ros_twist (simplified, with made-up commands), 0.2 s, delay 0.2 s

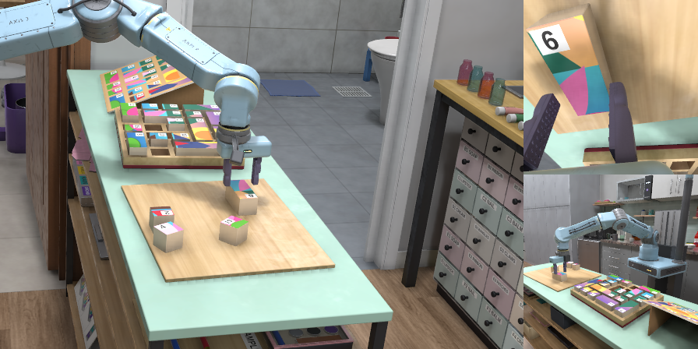R 725 -24 62, 1 0 -100, -95 -30 -1, 49. Base. Camera 678 -1659 763, 6 92 -39, 99 -3 10

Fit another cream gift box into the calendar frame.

twist: {linear: {x: 0.009, y: -0.001, z: -0.025}, angular: {x: 0.00, y: 0.00, z: 0.00}}
gripper: {position: 0.041}
cmd_vel: {linear: {x: 0.000, y: 0.000}, angular: {z: 0.00}}
